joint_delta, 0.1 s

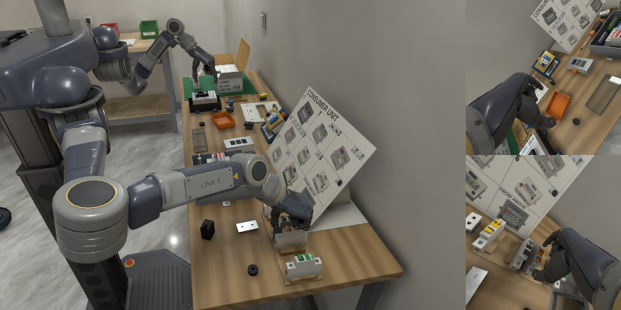R joints 70 87 -104 96 62 -45 39, 532 -336 88, 0 0 -100, 100 -1 0, 39, tips 15 10 124, 15 84 125, 6 43 74, -10 40 66, -21 39 60. L joints 84 62 -47 104 80 -99 -20, 403 396 226, 0 0 -100, -90 43 0, 49, tips 15 -3 124, 15 -91 126, 6 -44 74, -10 -40 66, -21 -39 60. Torso joints 602. Base. Camera 315 -818 656, 13 82 -56, 98 -18 -4

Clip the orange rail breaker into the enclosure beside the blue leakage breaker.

R495478488489475509506499t500500500i500500500m500500500r500500500l500500500 L501500500501500500500499t500500500i500500500m500500500r500500500l500499500 B500500500
